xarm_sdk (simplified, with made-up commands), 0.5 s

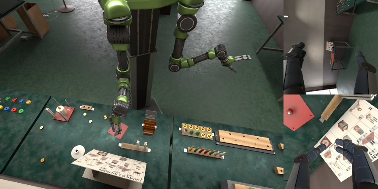R 410 -402 201, 45 -24 -86, 88 30 38, 24, tips 0 -21 145, 12 20 146, -12 20 146. L 339 664 411, 49 86 -14, -8 -12 -99, 126, tips 0 75 145, 12 -74 147, -12 -74 147. Base. Camera 818 -401 1176, -53 24 -81, 38 92 3
right.set_servo_cartesian([410.4, -402.5, 201.1, 156.4, 20.4, 100.5])
right.set_gripper_position(163)
right.move_thumb(0.0, -21.3, 145.4)
right.move_index(11.5, 20.2, 146.3)
right.move_middle(-11.5, 20.0, 146.2)
left.set_servo_cartesian([338.9, 663.8, 410.9, -98.2, 0.3, -29.9])
left.set_gripper_position(850)
left.move_thumb(0.0, 75.2, 145.4)
left.move_index(11.5, -74.1, 146.5)
left.move_middle(-11.5, -74.1, 146.5)
base.move(0.0, 0.0, 0.0)

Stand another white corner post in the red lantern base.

right.set_servo_cartesian([481.9, -326.0, 200.9, 179.6, 2.3, 164.1])
right.set_gripper_position(164)
right.move_thumb(0.0, -20.7, 145.3)
right.move_index(11.5, 20.4, 146.3)
right.move_middle(-11.5, 19.8, 146.4)
left.set_servo_cartesian([339.3, 663.8, 410.8, -98.2, 0.2, -29.9])
base.move(0.0, -0.2, 0.0)
